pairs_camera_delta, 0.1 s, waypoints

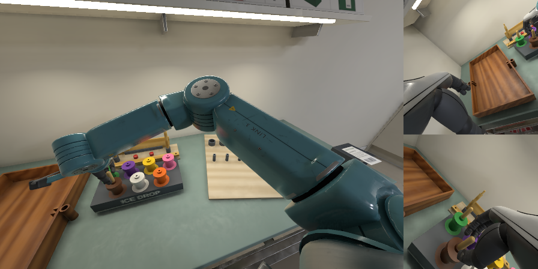R -313 140 456, -6 80 60, -42 -56 71, 30, tips 15 25 124, 24 70 125, 6 70 125. L -485 214 16, 0 84 54, 62 43 -66, 96, tips 15 12 123, 21 -106 124, 4 -106 125. Base. Head -38 33. Camera 504, 0 -84 -54

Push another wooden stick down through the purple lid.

R: position x=+0 y=-19 z=-13 rotation rx=-0.1 ry=+0.2 rz=-0.3 grip=+1 thumb thumb_x=+0 thumb_y=-1 thumb_z=+0 index index_x=+0 index_y=-1 index_z=+0 middle middle_x=+0 middle_y=+1 middle_z=+0 | L: rotation rx=+0.1 ry=-0.1 rz=+0.0 | base forward=+0 left=+0 turn_left=+0.0 | head pan=+0.2 tilt=+0.0
